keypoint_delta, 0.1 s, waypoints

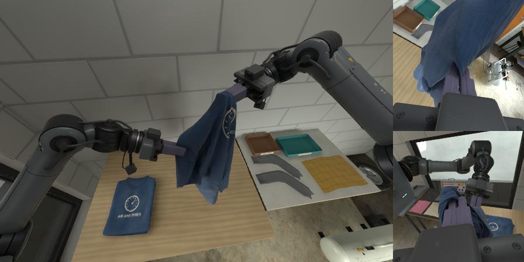R 68 205 287, -84 19 -50, -51 0 86, 3. L -52 369 248, 89 45 10, 28 -35 -89, 6. Base. Head -8 48. Camera 1038, 0 74 67, 100 0 0

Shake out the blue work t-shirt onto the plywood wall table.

R528507501493504513499504506 L485433505489524497489515510 B500500500 E500501
